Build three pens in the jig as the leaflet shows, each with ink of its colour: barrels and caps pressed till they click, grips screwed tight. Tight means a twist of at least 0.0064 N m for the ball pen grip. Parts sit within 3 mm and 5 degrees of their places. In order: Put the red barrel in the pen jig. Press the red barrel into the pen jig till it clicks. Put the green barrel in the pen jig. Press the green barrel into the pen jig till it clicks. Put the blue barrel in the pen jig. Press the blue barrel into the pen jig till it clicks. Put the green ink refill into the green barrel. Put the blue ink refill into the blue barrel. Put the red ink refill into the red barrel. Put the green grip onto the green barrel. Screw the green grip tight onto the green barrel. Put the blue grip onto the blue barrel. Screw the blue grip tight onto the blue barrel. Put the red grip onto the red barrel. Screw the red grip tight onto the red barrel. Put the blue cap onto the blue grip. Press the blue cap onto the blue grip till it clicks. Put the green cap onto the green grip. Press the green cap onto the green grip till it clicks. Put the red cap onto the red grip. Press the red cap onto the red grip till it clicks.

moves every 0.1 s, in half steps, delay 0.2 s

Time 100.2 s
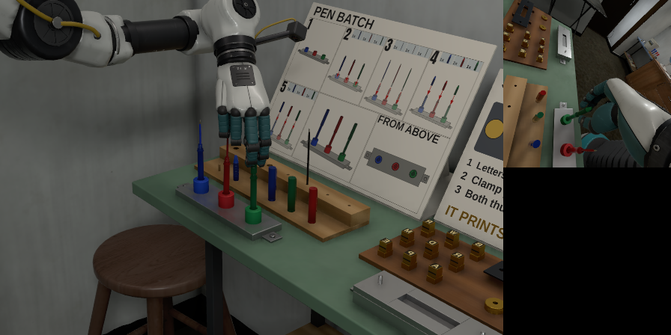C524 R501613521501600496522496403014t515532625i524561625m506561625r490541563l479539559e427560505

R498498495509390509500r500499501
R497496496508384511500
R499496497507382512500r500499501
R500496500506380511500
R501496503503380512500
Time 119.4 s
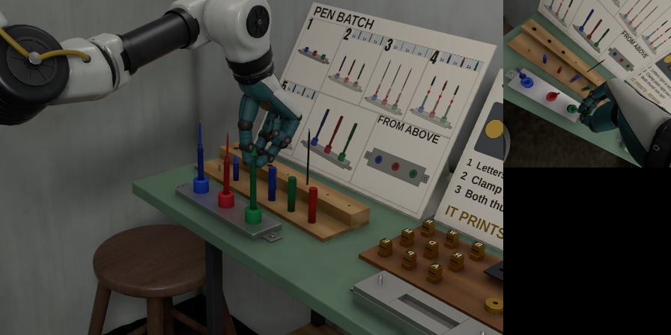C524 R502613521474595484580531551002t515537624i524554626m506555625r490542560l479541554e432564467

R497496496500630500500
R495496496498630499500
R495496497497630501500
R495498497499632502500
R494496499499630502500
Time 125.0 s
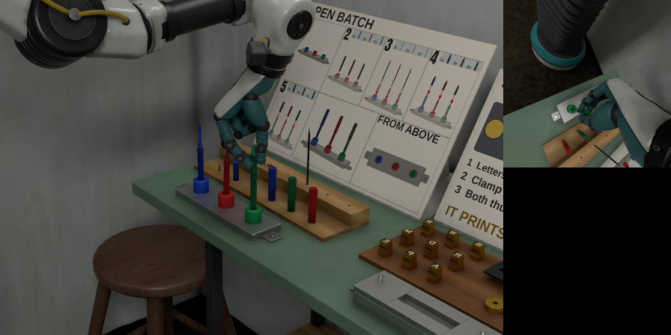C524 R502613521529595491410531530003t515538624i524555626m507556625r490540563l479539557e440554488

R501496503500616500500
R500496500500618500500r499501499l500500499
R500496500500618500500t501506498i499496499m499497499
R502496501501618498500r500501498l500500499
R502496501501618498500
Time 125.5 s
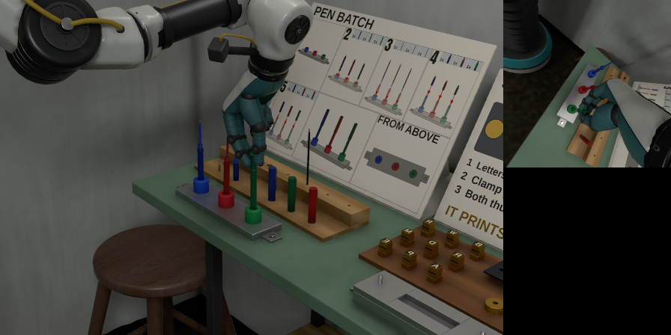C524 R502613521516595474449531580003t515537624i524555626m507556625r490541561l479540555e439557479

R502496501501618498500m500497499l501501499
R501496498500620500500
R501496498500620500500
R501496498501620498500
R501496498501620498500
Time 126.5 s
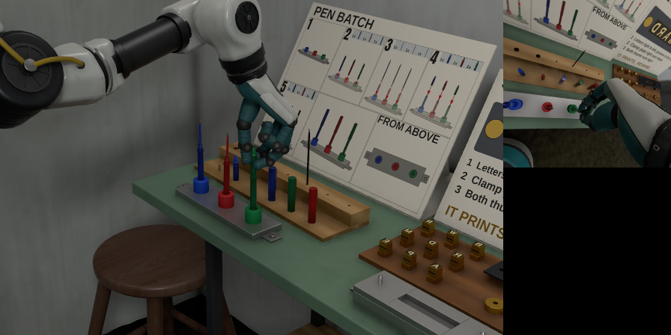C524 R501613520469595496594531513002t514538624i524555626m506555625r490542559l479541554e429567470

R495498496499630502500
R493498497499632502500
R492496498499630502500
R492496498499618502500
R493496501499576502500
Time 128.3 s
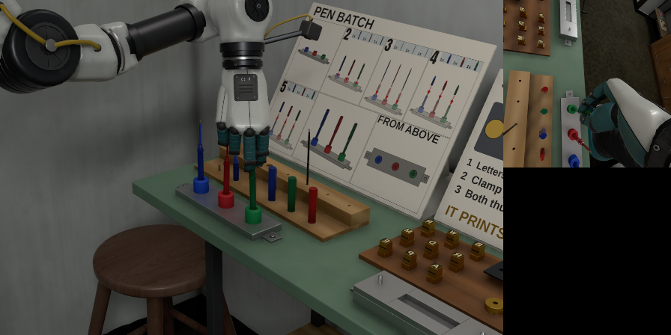C524 R501613521498595531506531405005t514536624i523553625m506559626r490542559l479541554e430563489

Ri500504499r499501503
Rr500500502l500500502
Rr500500502l500500502
R497494501498496499500
R497490501494482499500i500500501r500500502l500499501
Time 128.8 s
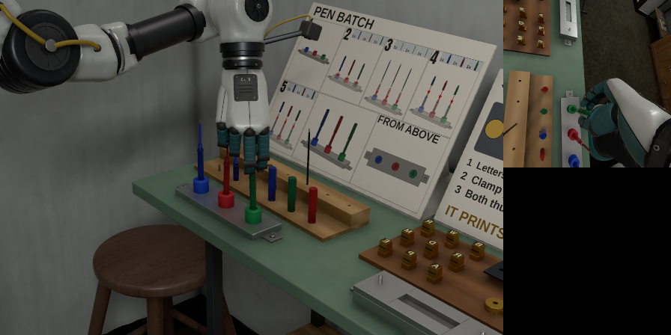C524 R501613521498595531506531405018t515531624i524563625m506564625r490542563l478541557e430564489

R498482504487464499500r500499501
R498470504481434493500r500499501l500499501
R497458505480420491500r500499501
R496446505485440493500l501500501
R497436507493466497500r500499501
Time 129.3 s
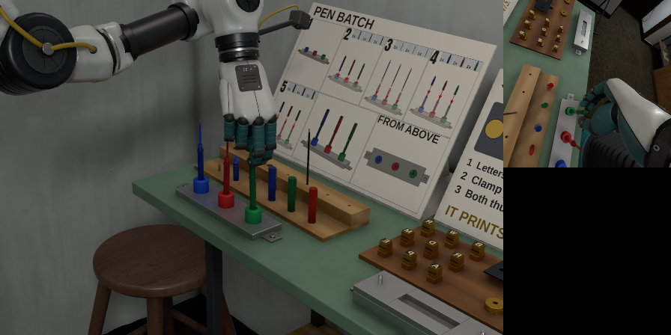C524 R502610521492598521536522409018t515531624i524563626m506564625r490541565l478539559e429565490

R494440522500464496500
R491454538502444492500
R488488550501428489500
R486516553499422488500
R487536556499418488500
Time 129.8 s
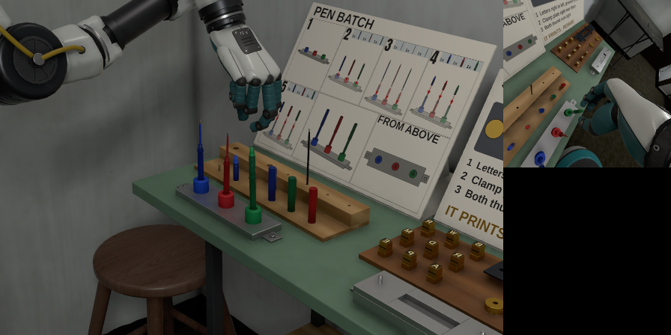C524 R501598526491599513572515432018t515531624i524563626m506564625r490540566l479539560e426567488

R487538556501418487500
R487540556503418488500
R487540556503418488500
R487542556501418487500
R487542556501418487500
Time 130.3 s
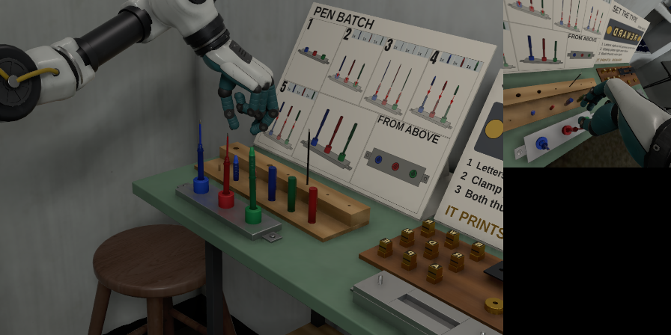C524 R498607539494600507599507493018t515531624i524563626m506564625r490540566l479539560e418573485

R487540556501418487500
R487542556503418488500
R488542554502418490500
R489540552502420490500
R491532547502430490500
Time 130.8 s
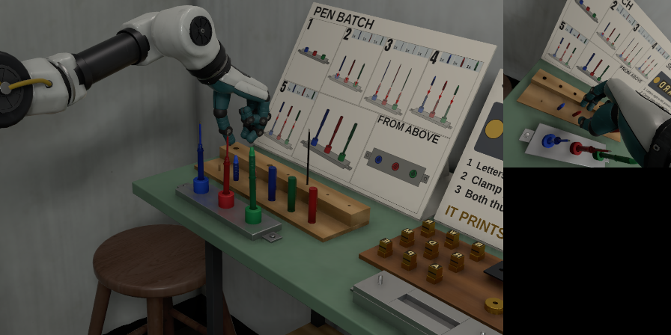C524 R496617552500600505582498558018t515531624i524563626m506564625r490540566l479539560e415574483

R491526538502444492500
R493514523503466495500
hold
hold
hold
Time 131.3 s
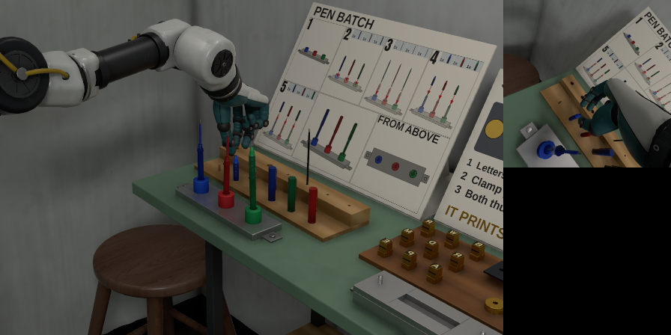C524 R494624562504600506546493588018t515531624i524563626m506564625r490540566l479539560e420571488

R496498498
R497514496
R497530496
R497542496
R497542501
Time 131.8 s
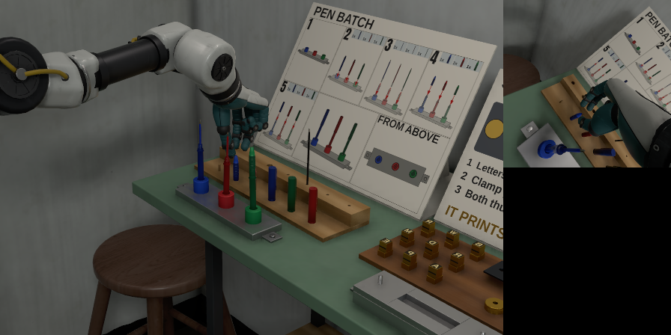C524 R494626561504600506547493588018t515531624i524563626m506564625r490540566l479539560e420571488

R496528500
R497508501
hold
hold
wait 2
Rt500504500i500494500m500496500
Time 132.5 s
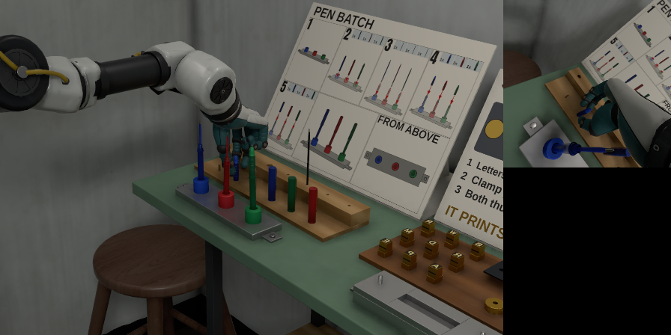C524 R494634561504600507547493588018t515531624i524563626m506564625r490540566l479539560e419571490

hold
Ri500494499m500495500
Rt500504500i500493499m500495500
Rm500495500
Rt500504500i500496500m500495500
Rt500504500i500496500m500495500
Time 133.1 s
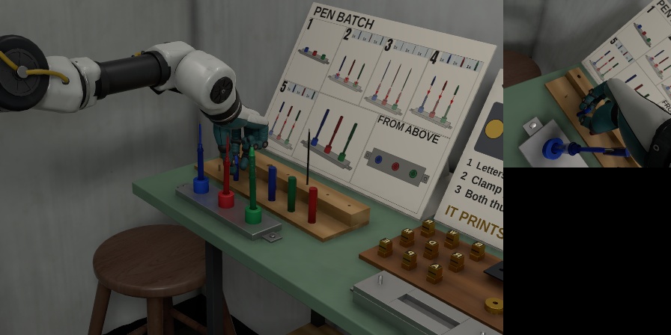C524 R494634561504600507547493588006t515535624i524555625m506557625r490540566l479539560e419571490

Rt501500500i499498500m501500500
Rt501504499m500499499r500500499l500500499
Rt501506498i499499499m500499498r500500497l500500497
R496484498i499498499m500497499
R496462498500496500500t500505499r500500497
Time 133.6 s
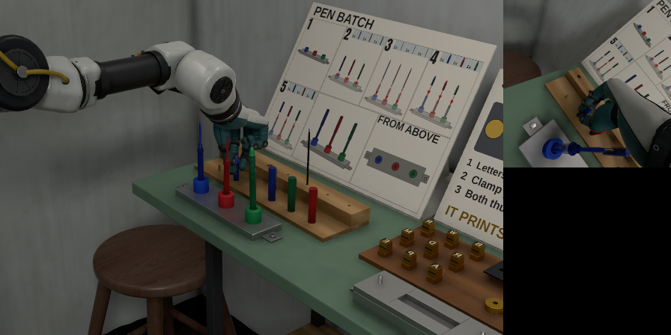C524 R494633561504600507547493588002t515537625i524552626m506555625r490540566l479539559e419571490

R492438494500484500500t500504499i499497499r500501498l500501498
R483424485500466500500r500501498
R473420477500446500500
R469418472500430500500r500501499
R465422471499420502500t500506498m499497498r500501499l501500499
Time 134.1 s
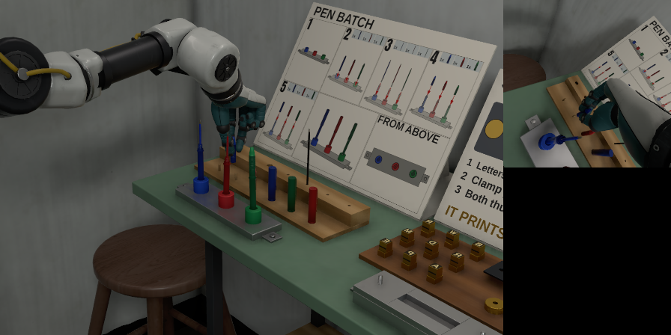C524 R492622559503600507533493594001t515537624i524553625m507555626r490541561l478540555e421571485

R463422470499418502500r500501498
R462422469499416502500l500500499
R462422467499416502500m500497499l500500499
R467436471499426502500
R475462477499442502500
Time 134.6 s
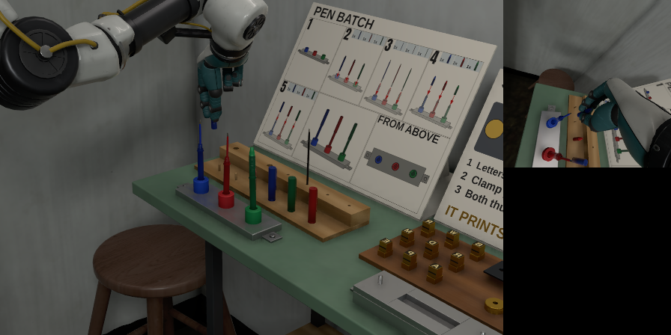C524 R484604552499600506469493595000t515538624i524553625m506554625r490542560l479541554e432564477

R482484487501462503500
R490494493
hold
hold
hold
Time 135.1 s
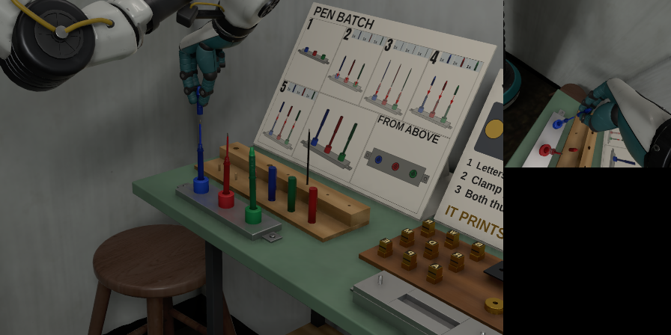C524 R480598548496600506438493578000t515538624i524553625m506554625r490542559l479541554e437559480

R496510500
R496522500498500499500
R496528500
R496522500498500499500
R494514504489500490500
R490506507476500480500
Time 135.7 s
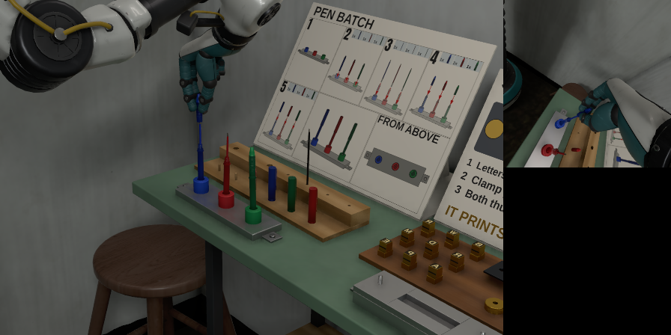C524 R480602548496600505438493578000t515538624i524553625m506554625r490542559l479541554e436559481

R489500510468500474500
R489498508468500474500
R493500506479500484500
R496502500
R499506497
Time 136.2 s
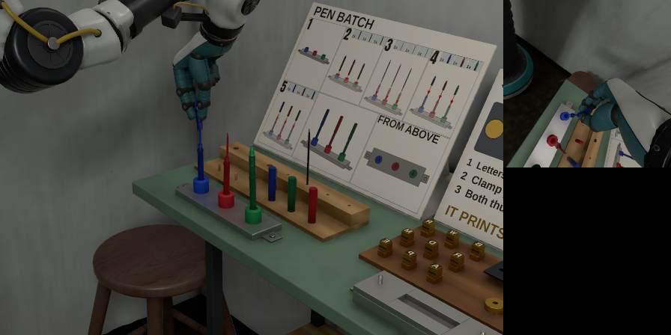C524 R479605549510599488439516578000t515538624i524553625m506554625r490542559l479541554e431563489

R500512496502500501500
R501516494512500508500
R502516492523500517500
R504516491531500523500
R504514491533500524500
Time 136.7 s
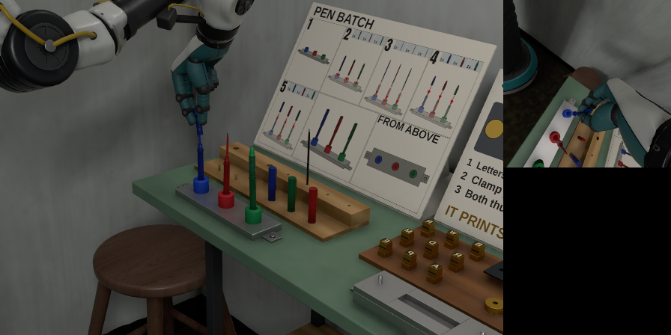C524 R479607548511598486439518577000t515538624i524553625m506554625r490542559l479541554e430564490

R502510492523500517500
R499506497
R496504500
R496504503
hold
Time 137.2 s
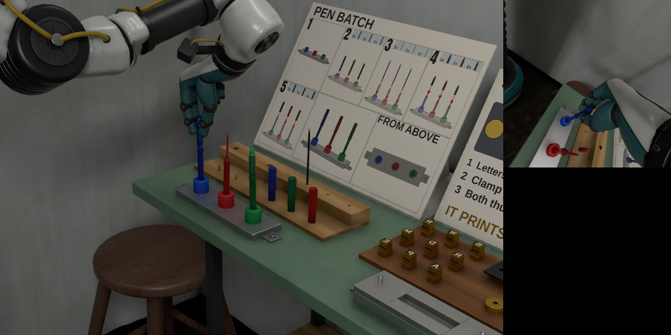C524 R480611547495600505438493578000t515538624i524553625m506554625r490542559l479541554e435561483

Rt499505499
hold
hold
R496500498498542499500
R496502498498582499500
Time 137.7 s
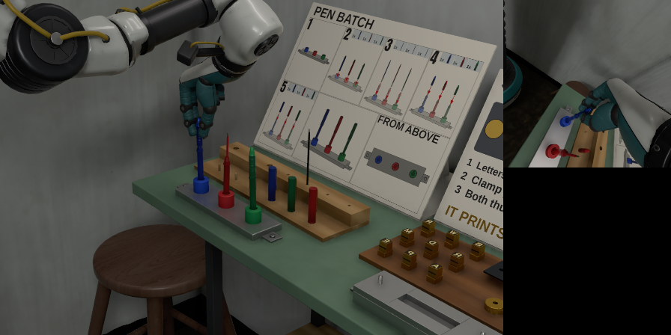C524 R480612548496600506438493578000t514538624i524553625m506554625r490542559l479541554e435561483

R493500497500606500500
R492500498503608499500
R491500500503606499500
R491500505503606499500
R493500506500606500500
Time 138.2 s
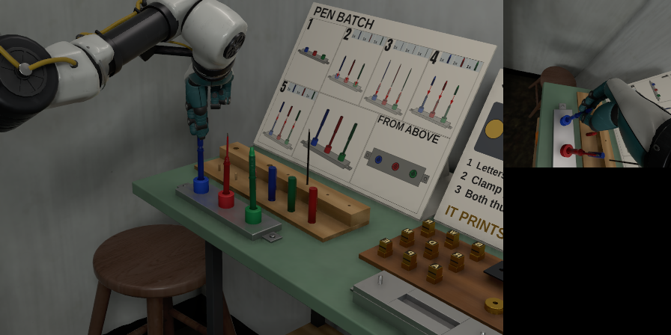C524 R480612547500600506493494600000t514538624i523552625m506554625r490542559l479541554e426568467

R496500505500604500500
R496500503498602499500
R496500503499606497500
R498500504498614499500t501505498
R498500504498620499500
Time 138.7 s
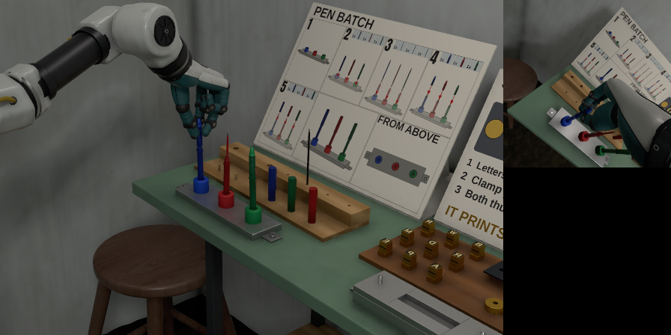C524 R479612548504600505571493570000t514538625i523552625m506554625r490542559l479541554e406579471

R498500504498622499500
R497500505498622499500
R500500504498622499500
R500500504498624499500
R501498503498624499500
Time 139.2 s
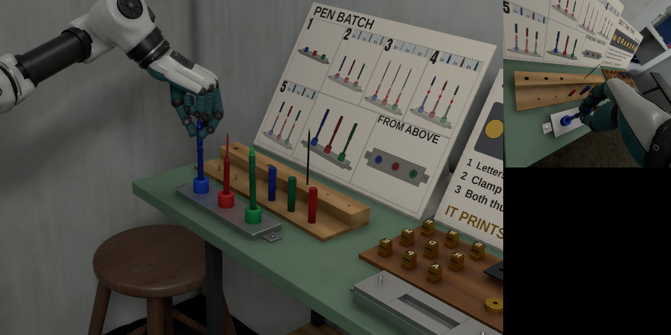C524 R479612548506600500598494481000t514538624i523552625m506554625r490542559l479541554e396579497

R499498502498616499500
R500498500497606501500
R499498497497594501500
R497496496497562501500
hold
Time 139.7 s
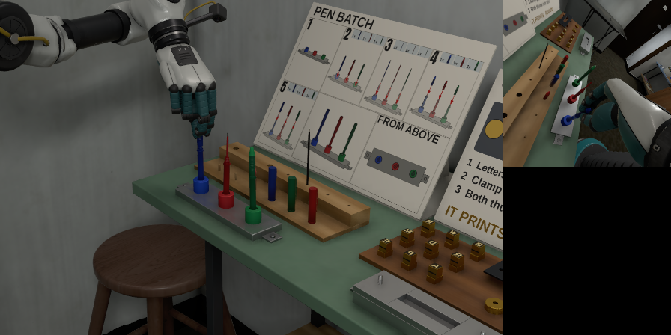C524 R480612549503600494540494408000t514538624i523552625m506554625r490542559l479541554e410562519

R496498498500506500500
R496498498
hold
Rt501503500i500499500m500499500
Rt500501500i500499500m500499500
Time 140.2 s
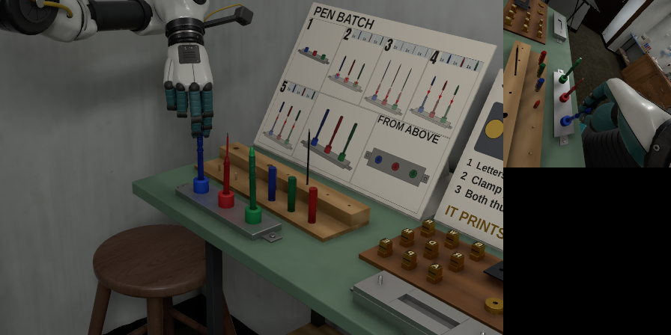C524 R480612549501600493513493401000t514538624i523552625m506554625r490542559l479541554e416554525

Rt500498500i500502500m500502500
Rt500496500i500504500m500504500
Rt500495500i500505500m500505500
Rt500496500i500504500m500504500
Rt500499500i500505500m500503500r500500502l500500502
Rt501500500r500500503l500498503
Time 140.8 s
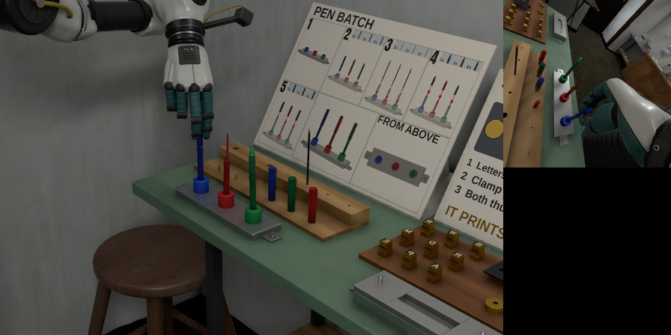C524 R480613549501600493513493401009t514533624i524556625m506559625r490542559l479541554e416554525

hold
Rr500500502l501499503
R496496498502484501500r500500502
R496496500505456503500
R492496498508434502500r500500502l500500502
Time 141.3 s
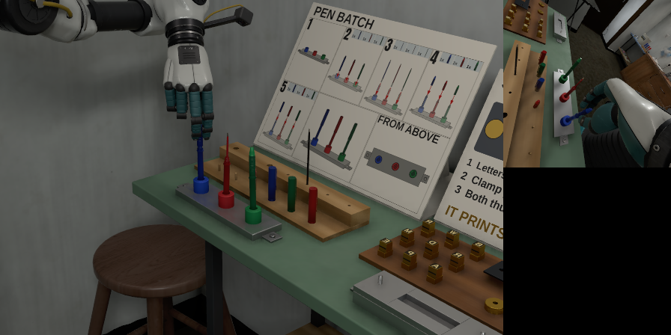C524 R480612549501600493514493401013t515533624i524560625m506561625r490542563l479539558e416554525

R493496497508418502500
R495496496509402504500r500499501
R497498496509388509500r500499501
R500496496508382511500
R500496496506380511500r500499501
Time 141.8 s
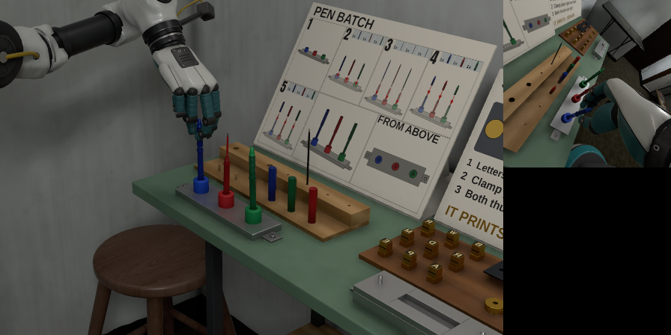C524 R479612549499600500571501429013t515533624i524561625m506561625r490541565l479539560e405569512

R501496498503382512500
R502496501501382512500
R501496503499380513500
R499496502496380514500
R498496504492380512500
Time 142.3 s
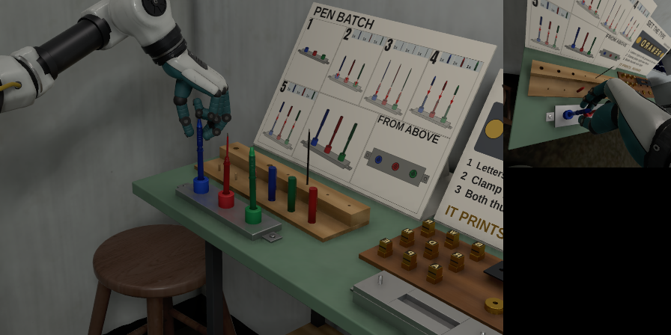C524 R479612548489599497597512521013t515533624i524561625m506561625r490540566l479539560e404578491

R498498504490380511500
R497498505489380510500
R497496505488380507500
R496496505487380505500
R495496502488380501500
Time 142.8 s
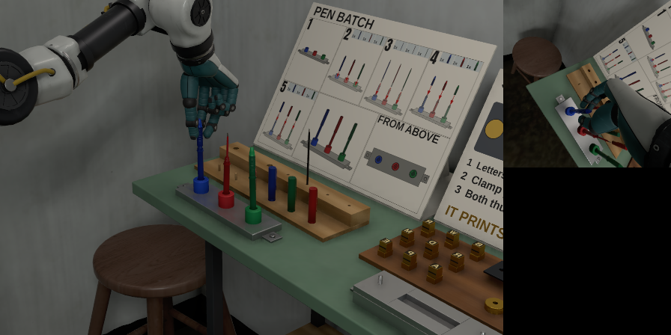C524 R479613548493597478534523591013t515533624i524561625m506561625r490540566l479539560e417574483

R494496499491382500500
R492496498494380499500
R492496498496380500500
R495496497498380499500
R495494496500378500500
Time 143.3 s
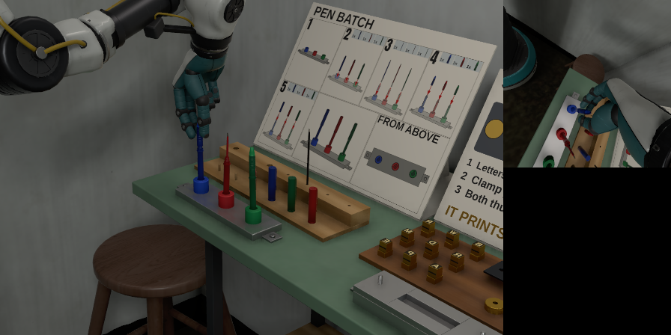C524 R480612548519595475443531576013t515533624i524561625m506561625r490540566l479539560e425566494

R495496496502400501500
R497496496500442500500
R498496499500480500500
R498496499
hold
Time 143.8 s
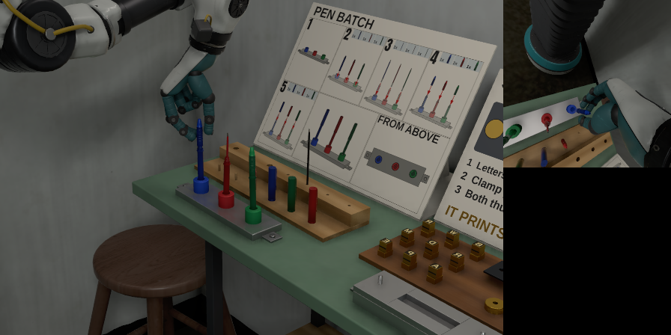C524 R480612548531595495406531516013t515533624i524561625m506561625r490540566l479539560e426562503

hold
hold
Rt500505500i500495500m500495500
hold
Rt500505500i500495500m500495500
Rt500505500i500494500m500494500
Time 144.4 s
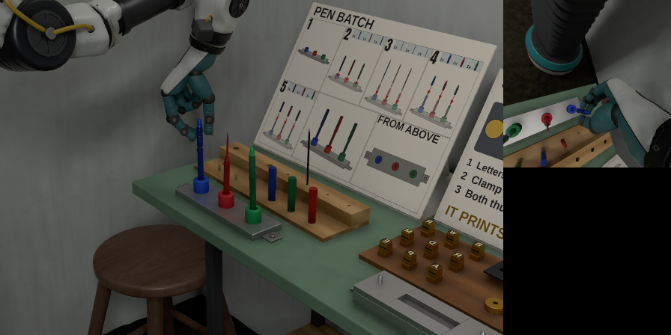C524 R480612548531595495406531516009t515535625i524558626m506559626r490540566l479539560e426562504

Rt500500499i500494500m500494500
Rt500503499i499498499m500498499
Rt501508497i499498498m500499498r500500498l500501498
R498496499r500500497l501500497
Rt501507498i500499499
